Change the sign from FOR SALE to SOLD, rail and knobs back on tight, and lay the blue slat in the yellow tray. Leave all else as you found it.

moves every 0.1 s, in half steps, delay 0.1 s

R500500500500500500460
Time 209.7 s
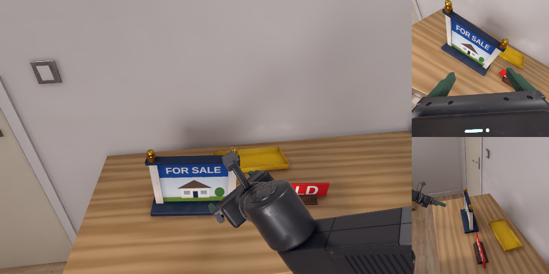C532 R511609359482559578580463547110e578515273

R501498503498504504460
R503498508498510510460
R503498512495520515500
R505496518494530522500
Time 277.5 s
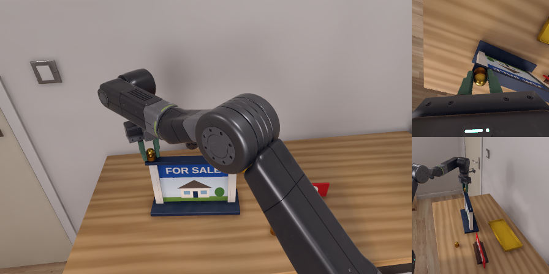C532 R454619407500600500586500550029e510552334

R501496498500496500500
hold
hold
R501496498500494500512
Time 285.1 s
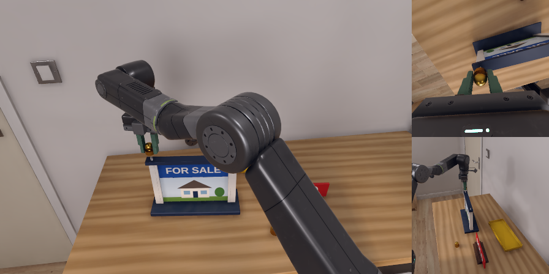C532 R454612407500600500597500478029e511552334

R464514459500524500500
R451542448500528500500
R442560440500530500500
R441564437500532500500
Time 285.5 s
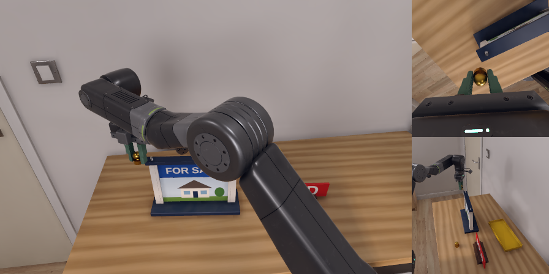C532 R445618398500600500591500460029e507552330

R441568437501532503500
R442572440501534503500
R449580445500534500500
R456588453500534500500
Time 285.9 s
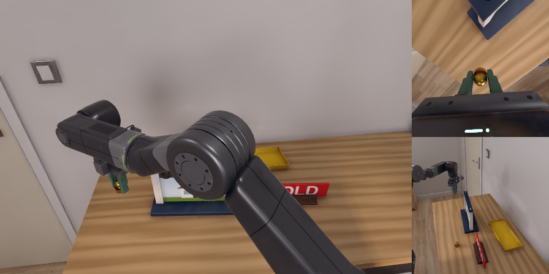C532 R432633385500600501579500438029e500555324

R466596464499536502500
R475600473499536502500
R486594482500530500500
R494584490500524500500
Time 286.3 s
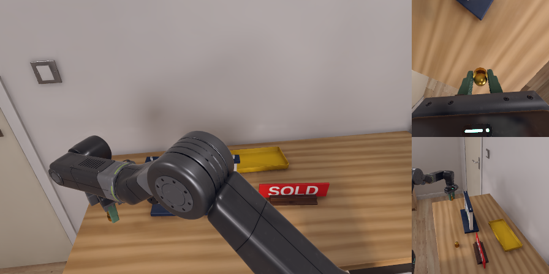C532 R425655379500600500560500420029e493563323

R500560496500516500500
R503542499500508500500
R503530499
R503526499502502501526
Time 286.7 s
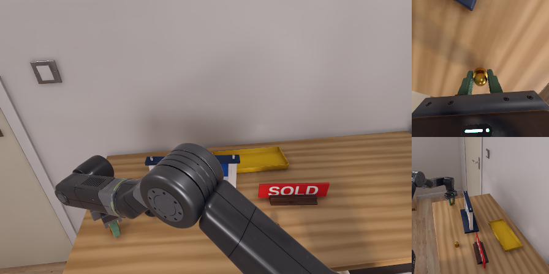C532 R424667378500600500552500415029e489569324

R501514498
hold
hold
hold
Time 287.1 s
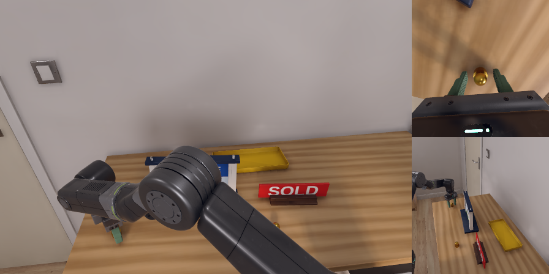C532 R424670378500600501551500414055e488570324

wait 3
R503478499
R503456499
R503434499499502502500
R501422498499506502500
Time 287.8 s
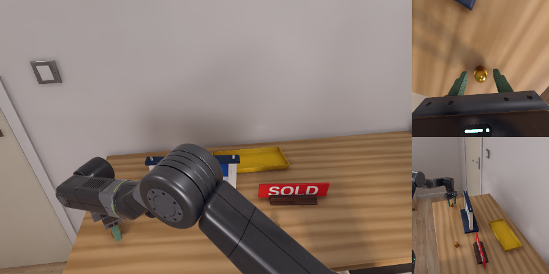C532 R424666378500600501551500414055e489568323

R503406499500510500500
R504394497500514500500
R509388500500516500500
R517390506500518500500
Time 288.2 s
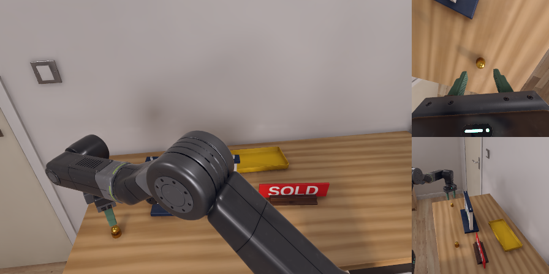C532 R424647378499600500545501411055e493561321

R533396514500520500500
R550406521498520499500
R567420527498520499500
R580436536500520500500
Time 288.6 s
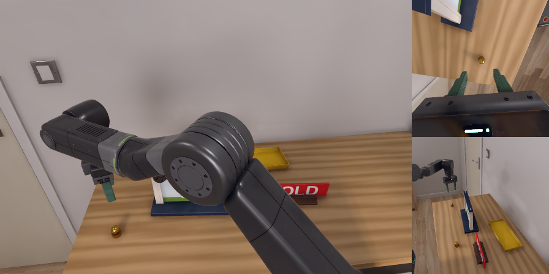C532 R431625381499600500532500405055e500552321

R592454539500518500500
R597468543500516500500
R599478544501516498500
R601480543501516498500
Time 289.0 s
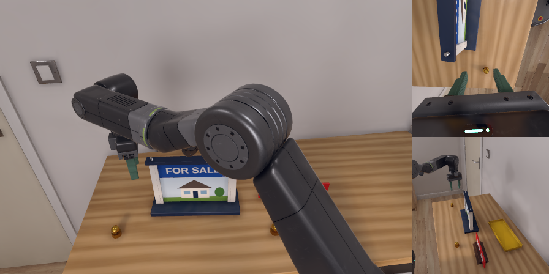C532 R449615390499600500519500402055e512543322

R601482543500516500500
R600482545500516500500
R595484543500516500500
R589484537501514498500
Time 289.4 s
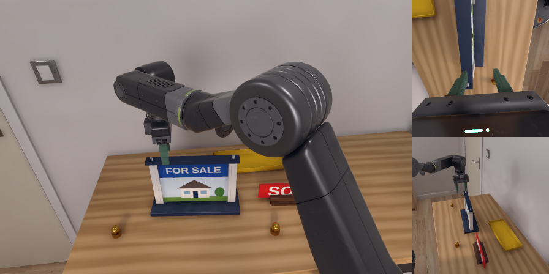C532 R470611399499600500507500400055e524537325

R570486529501512498500
R549490519500508500500
R524494509500504500500
R510496502
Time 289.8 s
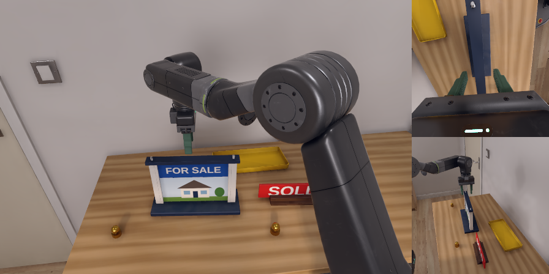C532 R486609407499600500498500400055e531535327

hold
hold
R501518498
R501540498
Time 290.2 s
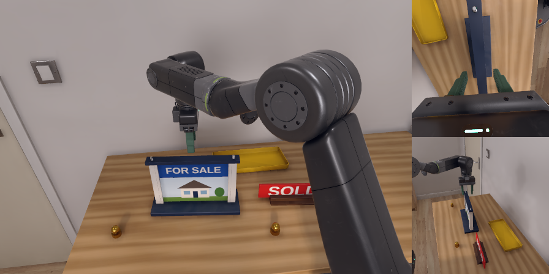C532 R486609407500600500498500400055e531535327

R501550498
R504548497
R504544497
R501536498
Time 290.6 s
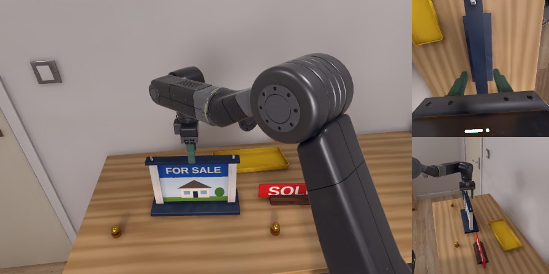C532 R486621407500600500498500400055e529536329

R501520498
hold
hold
R504496497500500500460
R504498497500500500460
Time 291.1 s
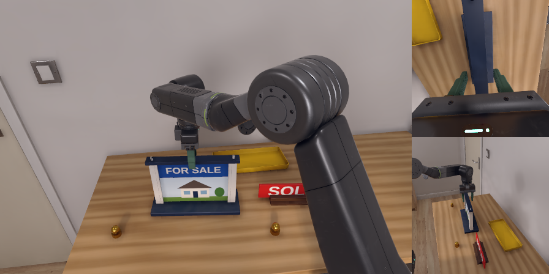C532 R486623407500600500498500400055e529537329

R501498498500500500460
R501498498
R501498498500500500460
R504498497500500500471
hold
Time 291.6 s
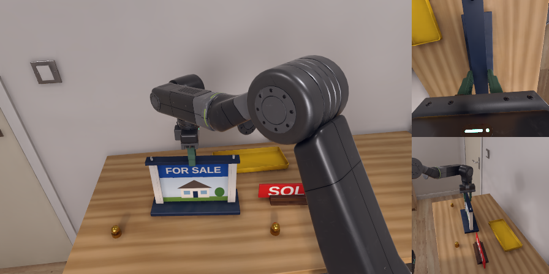C532 R486623407500600500498500400029e529537329

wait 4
R501482498
R501466498
R502452496
R503450493
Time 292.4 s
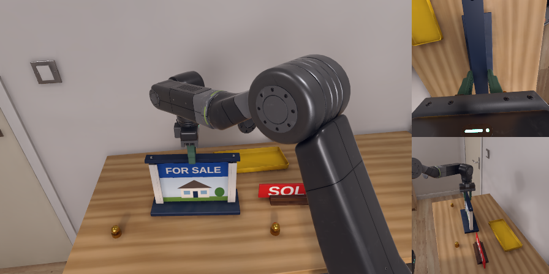C532 R486620407500600500498500400029e529536329

R500460480
R500478462
R499508437
R498532420
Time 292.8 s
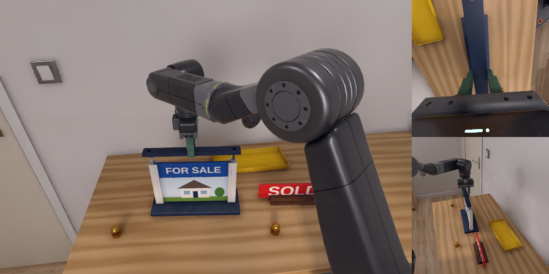C532 R486613403500600500498500400029e531533325

R496548410
R496556410
R499568418
R499580431
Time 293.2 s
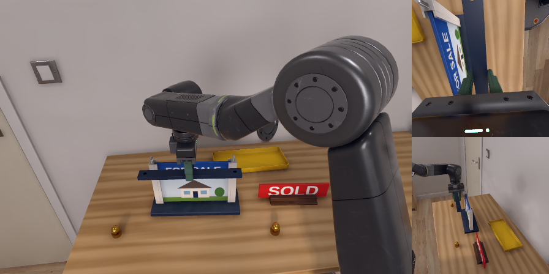C532 R485622385500600500498500400029e534528315

R500592449
R500600467
R501606483
R501604494
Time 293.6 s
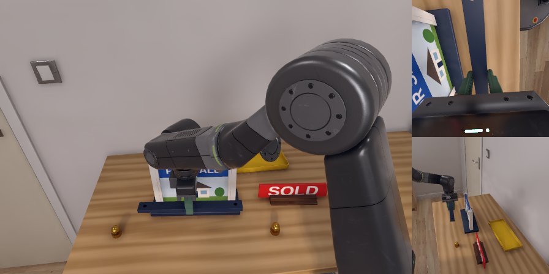C532 R484642374500600500498500400029e530529314

R501592498
R503578499
R504556497
R503538499
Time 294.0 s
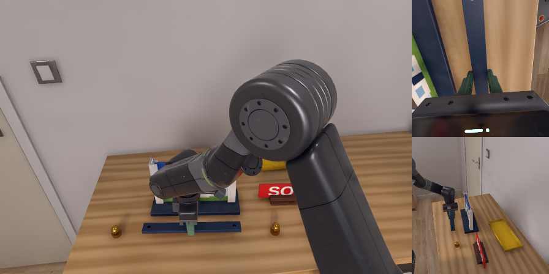C532 R484662373500600500498500400029e521537321

R501528498
R503526499500500500526
R503514499
hold
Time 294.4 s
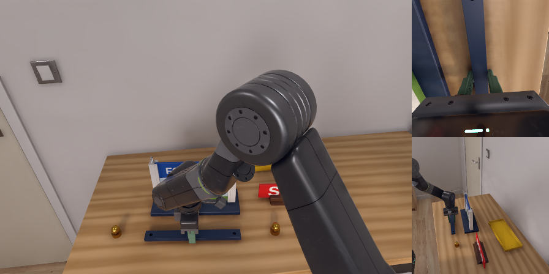C532 R484670373500600500498500400029e517540324

R501498498
hold
hold
hold
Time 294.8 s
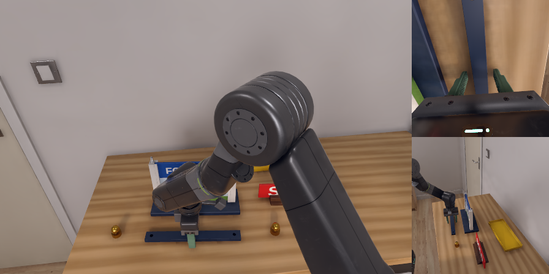C532 R484671373500600500498500400055e517541324

hold
R503478499
R503452499502500501483
R500422500
R502402501
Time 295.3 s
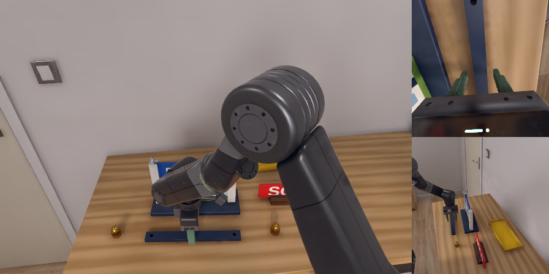C532 R484664373500600500498500400055e519538322

R502390510
R503390521
R503394537
R506398549
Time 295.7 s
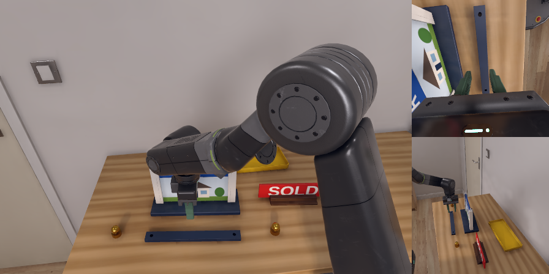C532 R484641376500600501498501400038e529530315

R506406562
R505414573
R506424582
R507430583
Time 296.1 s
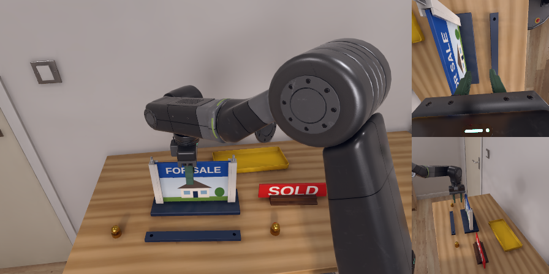C532 R485620393500600500498500400038e532530319

R506440571
R505454555
R505482536
R503506517
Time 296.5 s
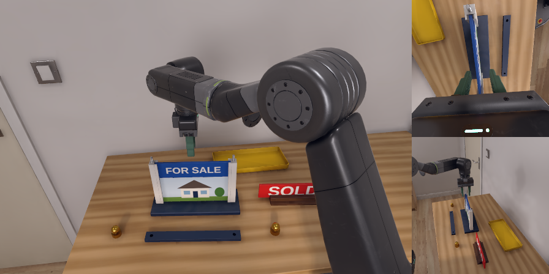C532 R486611405500600500498500400038e531534325

R502510505500500500500
R502504501
hold
hold
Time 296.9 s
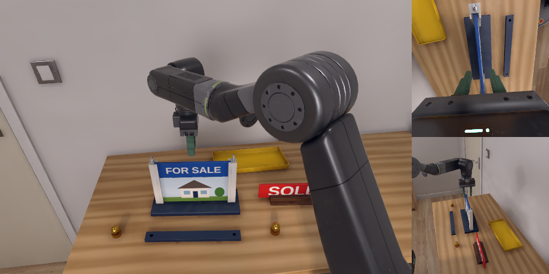C532 R486612407500600500498500400038e530535327

R504512497
R501528498
R501542498
R501546498
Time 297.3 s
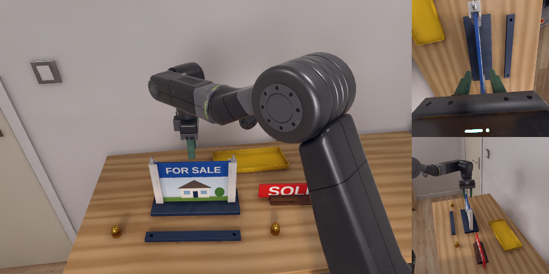C532 R486617407500600500498500400038e530536328

R504544497
R504540497
R503534499
R501526498
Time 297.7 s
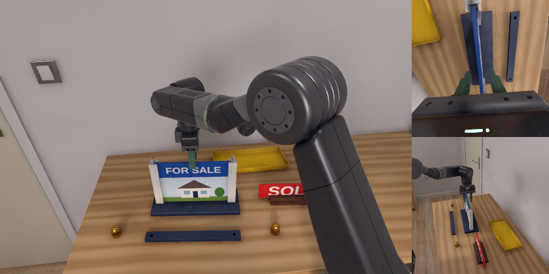C532 R486626407500600500498500400038e529537330

R501514498
hold
hold
R504498497500500500462
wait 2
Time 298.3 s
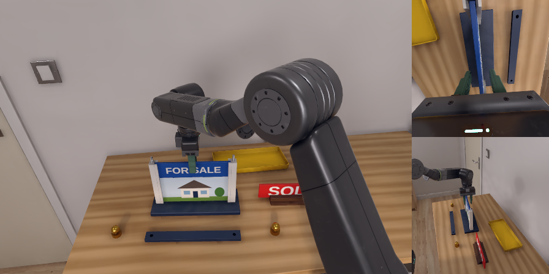C532 R486629407500600500498500400038e528538330

hold
hold
hold
hold
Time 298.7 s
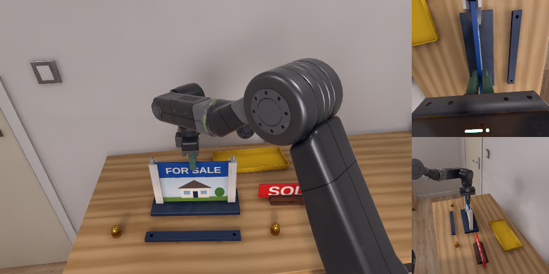C532 R486629407500600500498500400007e528538330

hold
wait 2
R501478498
R501456498
R503438499
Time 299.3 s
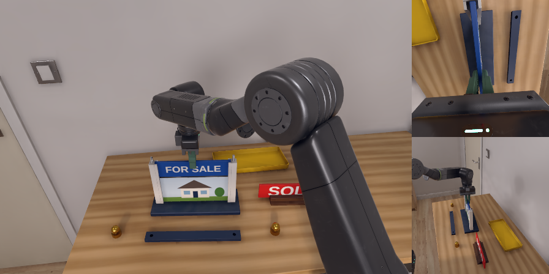C532 R486627407500600500498500400007e528538330

R503434499
R503430499
R503432499
R505440503504498500500
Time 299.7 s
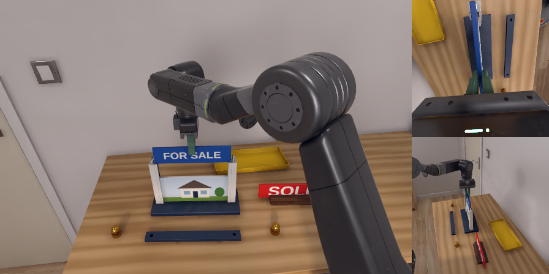C532 R486611407500600500498500400007e531535327

R513454510509498500500
R531478528513498501500
R549504547517498501500
R563522563521498503500
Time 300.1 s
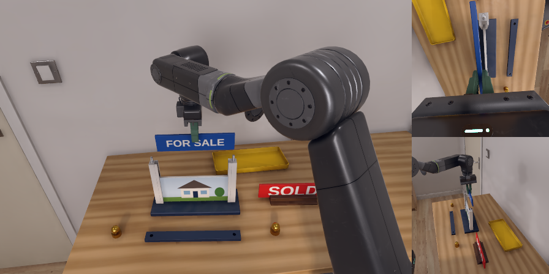C532 R490606411500600507499507400007e533534326

R574526573523496502500
R579528577524496500500
R578528579526496501500
R578528579526496501500
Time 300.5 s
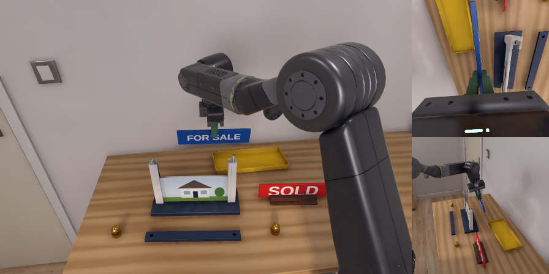C532 R505612427498597523502523403007e539533329

R579526577526498501500
R579528577524498500500
R578526579524496500500
R578528579526496501500
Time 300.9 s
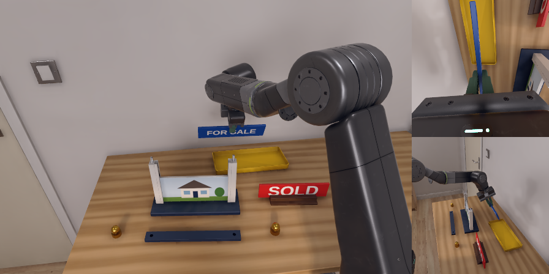C532 R522618444497592540504540408007e544535335

R576528578527498499500
R575524575525498499500
R570522568522498499500
R555518552517498501500
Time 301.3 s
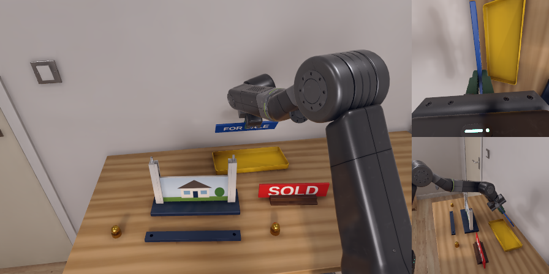C532 R538624461496583555506555417007e549539343

R537512535513498500500
R518504517
R506500505
hold
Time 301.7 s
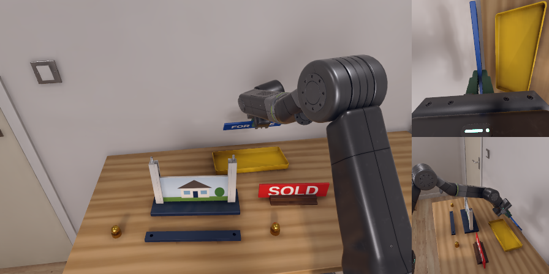C532 R544627468495579561507562421007e553542348

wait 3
R499498497
hold
R499498497
hold
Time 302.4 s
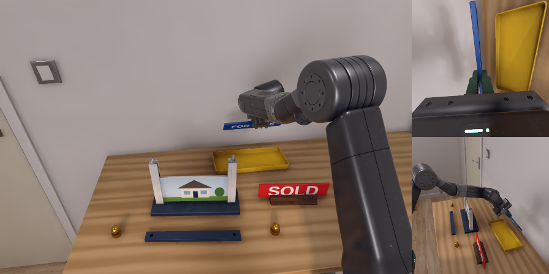C532 R544627468495579561507561421007e553542348

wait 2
R503514499
R504536497
R505562498
R505578498502500501500
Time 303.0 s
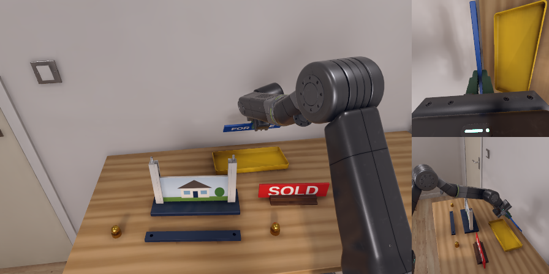C532 R544630468495579561507561421007e552543349

R504590500
R505588498
R503574499
R501556498
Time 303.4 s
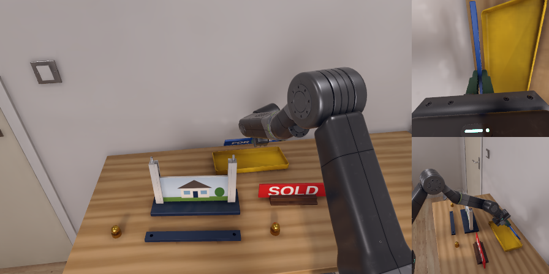C532 R545649468495579562506562422007e551550356

R499538497
R502526496500498500500
R502522496
R501520498500500500510
